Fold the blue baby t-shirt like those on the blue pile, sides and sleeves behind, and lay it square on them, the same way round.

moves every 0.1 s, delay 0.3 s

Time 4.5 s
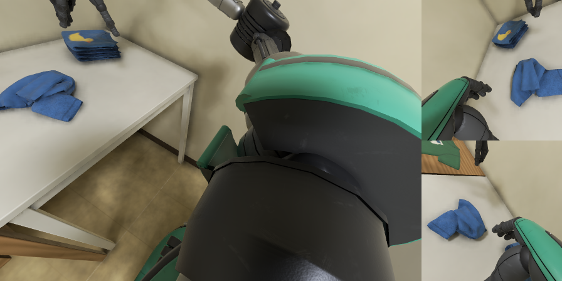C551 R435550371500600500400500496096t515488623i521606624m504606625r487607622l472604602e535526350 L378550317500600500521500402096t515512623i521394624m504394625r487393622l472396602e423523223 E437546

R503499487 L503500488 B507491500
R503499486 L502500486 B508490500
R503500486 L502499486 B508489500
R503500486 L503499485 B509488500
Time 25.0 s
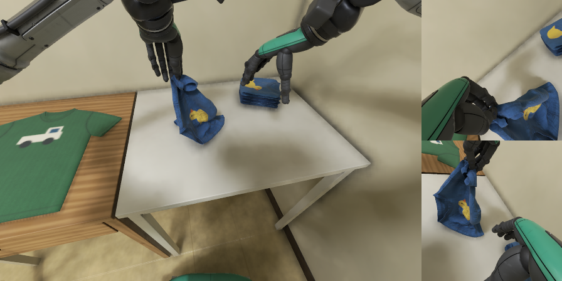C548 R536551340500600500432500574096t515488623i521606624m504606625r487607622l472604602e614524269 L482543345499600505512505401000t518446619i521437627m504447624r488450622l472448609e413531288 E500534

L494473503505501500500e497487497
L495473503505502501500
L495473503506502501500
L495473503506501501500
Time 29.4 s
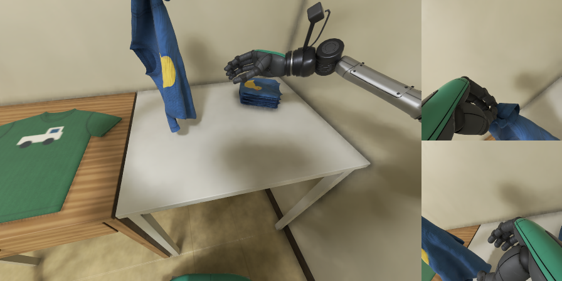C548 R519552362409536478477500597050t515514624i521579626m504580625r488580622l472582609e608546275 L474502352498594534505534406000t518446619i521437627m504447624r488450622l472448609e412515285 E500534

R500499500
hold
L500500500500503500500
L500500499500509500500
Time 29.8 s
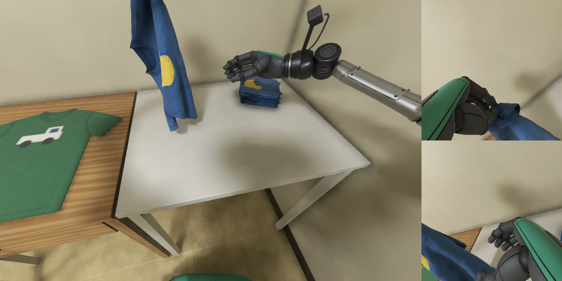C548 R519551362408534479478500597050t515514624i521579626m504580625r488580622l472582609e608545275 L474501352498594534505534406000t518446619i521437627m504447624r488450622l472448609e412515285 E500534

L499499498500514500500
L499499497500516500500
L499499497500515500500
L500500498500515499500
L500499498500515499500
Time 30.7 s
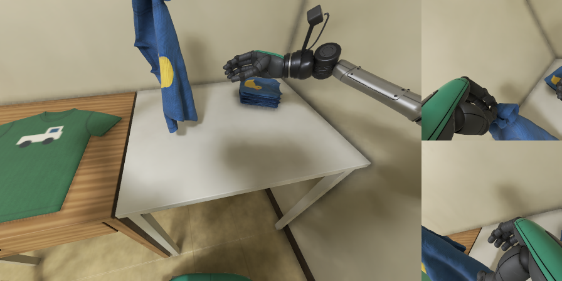C548 R519551362408534479478500597050t515514624i521579626m504580625r488580622l472582609e608545275 L474501350510594533472534410000t518446619i521436627m504447624r488450622l472448609e406521282 E500534

L500500498500516500500
L500499499500515500500e498503499
L500499499500515500500
L500499498500515499500
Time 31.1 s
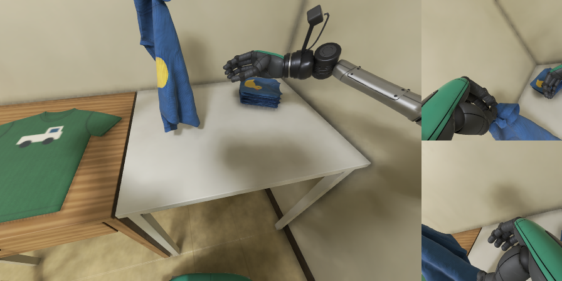C548 R519551362408534479478500597050t515514624i521579626m504580625r488580622l472582609e608545275 L474501349518594529450534420000t518446619i521436627m504447624r488450622l472448609e404524282 E500534

L499500498500515499500
L499500498500515500500
L500499498500515500500
L501499498500515500500
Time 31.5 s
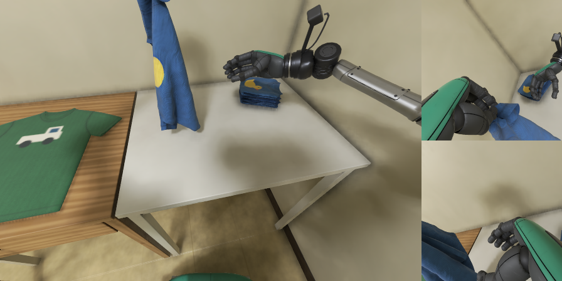C548 R519551362408534479478500597050t515514624i521579626m504580625r488580622l472582609e608545275 L474501349524594525435535433000t518446619i522436627m504447624r488450622l472448609e404526282 E500534

L500500499499515500500
L500500499499516500500
L500499498500516500500
L500499498500515500500
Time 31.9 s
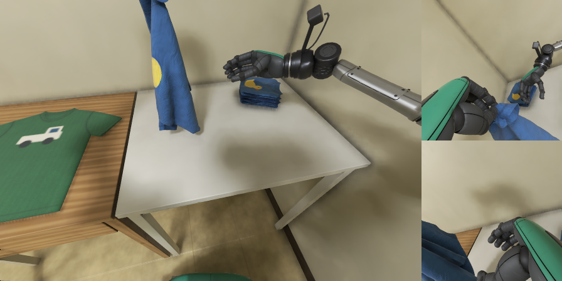C548 R519551362408534479478500597050t515514624i521579626m504580625r488580622l472582609e608545275 L475501348528594519422534448000t518446619i522436627m504447624r488450622l472448609e407526284 E500534

L500499498500515500500
L501499499500512500500
hold
hold
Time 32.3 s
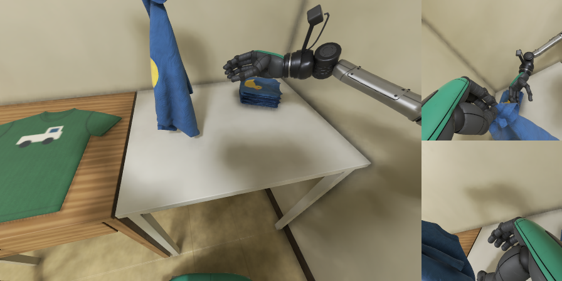C548 R519551362408534479478500597050t515514624i521579626m504580625r488580622l472582609e608545275 L475501347531594513413534464000t518446619i522436627m504447624r488450622l472448609e412526286 E500534

hold
hold
hold
hold
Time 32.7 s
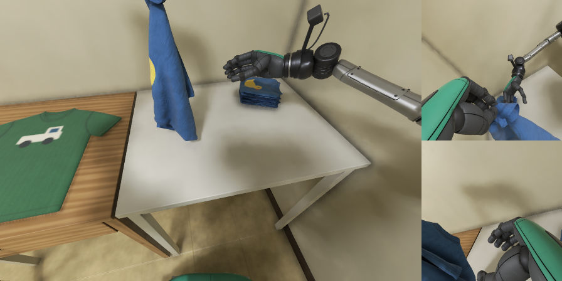C548 R519551362408534479478500597050t515514624i521579626m504580625r488580622l472582609e608545275 L475501347532594510410534471000t518446619i522436627m504447624r488450622l472448609e413525287 E500534

hold
hold
hold
hold
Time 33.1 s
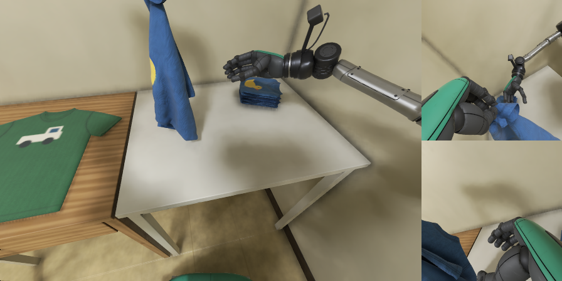C548 R519551362408534479478500597050t515514624i521579626m504580625r488580622l472582609e608545275 L475501347532594510410534471000t518446619i522436627m504447624r488450622l472448609e413525287 E500534

R492501496500499501500t500501500i500499500m500499500r500499500
R484503492500498502500t500505500i500495500m500495500r500495500l500496500
R480504489499497503500
R480504489499497503500t500505500i500497500m500499500r500496500l500496500
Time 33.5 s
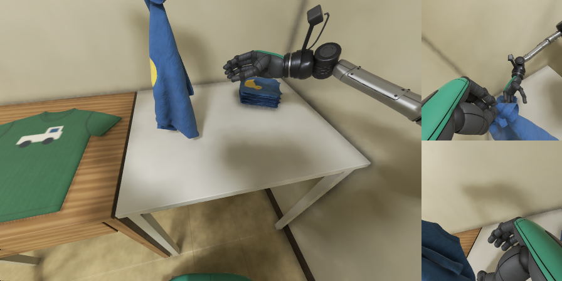C548 R519551362408534479478500597050t515514624i521579626m504580625r488580622l472582609e608546275 L475501347532594510410534471000t518446619i522436627m504447624r488450622l472448609e413525287 E500534

R481503490499497503500t501517497i500491498m500496499
R481503490499497503500t500502500i500498500m500499500 L500499499
R481504490499497503500t499496500i500501500
R481504490500497503500e494504503
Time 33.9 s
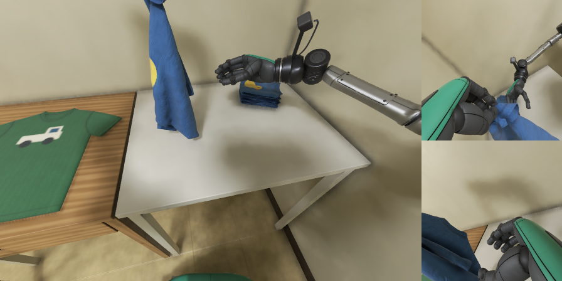C548 R510553358408530475474500597040t515520624i521575626m504576625r488575622l472578609e606548276 L475501347532594510410534471000t518446619i522436627m504447624r488450622l472448609e413525287 E500534

R482503492500498502500
R483503494i500501500
R485504495
R485503496
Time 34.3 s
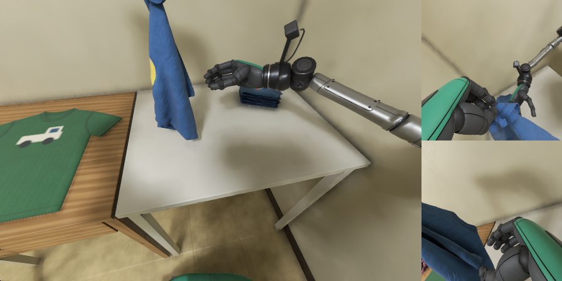C548 R502555354408526471469499595039t515519624i521574625m504574625r488575622l472577609e603551277 L475501347532594510410534471000t518446619i522436627m504447624r488450622l472448609e413525287 E500534

R485503496
R485503495
R484503495
R485503495
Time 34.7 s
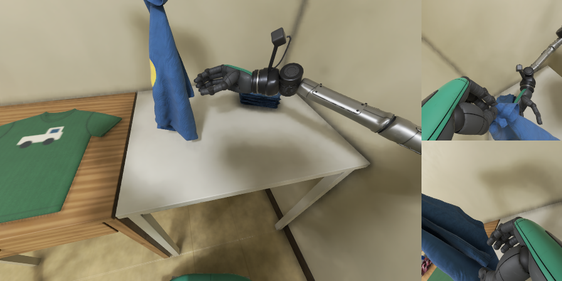C548 R496556352408526470469500595040t515519624i521574625m504574625r488575622l472577609e601551279 L475501347532594510410534471000t518446619i522436627m504447624r488450622l472448609e413525287 E500534

R491502497
hold
R500499500
hold
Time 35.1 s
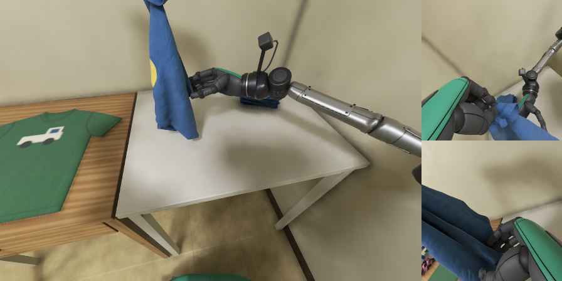C548 R490558351408526470469500595040t515519624i521574625m504574625r488575622l472577609e599551280 L475501347532594510410534471000t518446619i522436627m504447624r488450622l472448609e413525287 E500534

hold
hold
hold
Rt500503500i500497500m500497500r500496500l500497500
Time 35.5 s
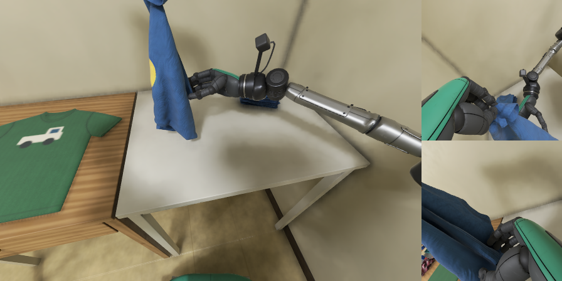C548 R490558351408526471469500595040t515519624i521574625m504574625r488575622l472577609e599551280 L475501347532594510410534471000t518446619i522436627m504447624r488450622l472448609e413525287 E500534

R499499501t500504500i500495500m500495500r500495500l500496500
R499500502r500495500l500496500
R499500502t500503500i500495500m500495500r500495500l500495500
R498500500t500503500i500495500m500495500r500495500l500495500
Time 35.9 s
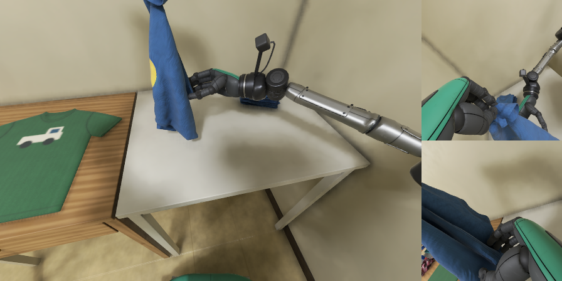C548 R490558351408526471469500595037t515520624i521573625m504573625r488573622l472575609e599551280 L475501347532594510410534471000t518446619i522436627m504447624r488450622l472448609e413525287 E500534

Ri500495500m500495500r500495500l500495500
R498500499t500503500i500495500m500495500r500495500l500495500
R498500499t500503500i500495500m500495500r500495500l500495500
R498500499t500503500i500495500m500495500r500495500l500494500
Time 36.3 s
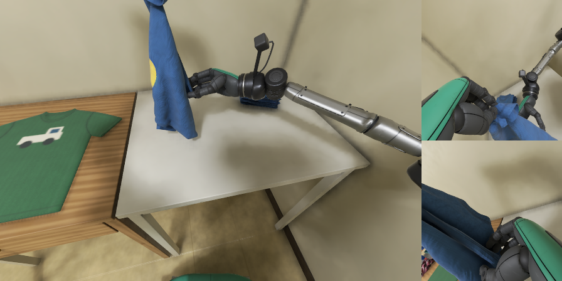C548 R489558351408526470469500595027t515524624i521566625m504566625r488566622l472569609e598551281 L475501347532594510410534471000t518446619i522436627m504447624r488450622l472448609e413525287 E500534

Rt500504500i500495500m500495500r500495500l500494500
R499499499i500495500m500495500r500495500l500494500
Rt500504500i500495500m500495500r500494500l500494500
Rt500504500i500495500m500495500r500494500l500494500
